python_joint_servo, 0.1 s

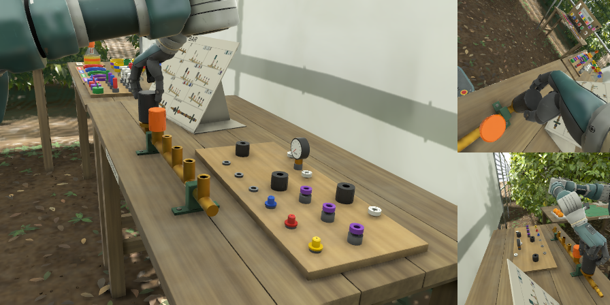R joints 101 11 -100 89 -51 56 131, 430 178 143, -1 -1 -100, -43 90 0, 50, tips 13 13 125, 24 78 126, 6 79 125, -10 43 56, -22 42 51. Torso joints 660. Base. Camera 94 -815 369, 48 81 -34, 87 -49 4
arm.servo_j([1.771, 0.195, -1.738, 1.554, -0.896, 0.982, 2.288])
arm.gripper.move(0.050)
arm.move_thumb(0.013, 0.013, 0.125)
arm.move_index(0.024, 0.078, 0.126)
arm.move_middle(0.006, 0.079, 0.125)
arm.move_ring(-0.010, 0.043, 0.056)
arm.move_little(-0.022, 0.042, 0.051)
torso.move(0.660)
base.move(0.000, 0.000, 0.000)

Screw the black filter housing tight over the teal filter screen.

arm.servo_j([1.698, 0.091, -1.658, 1.362, -0.834, 1.284, 1.895])
arm.gripper.move(0.061)
arm.move_thumb(0.014, 0.008, 0.125)
arm.move_index(0.024, 0.084, 0.126)
arm.move_middle(0.006, 0.085, 0.125)
arm.move_ring(-0.009, 0.039, 0.060)
arm.move_little(-0.021, 0.040, 0.056)
base.move(0.000, 0.000, -0.001)
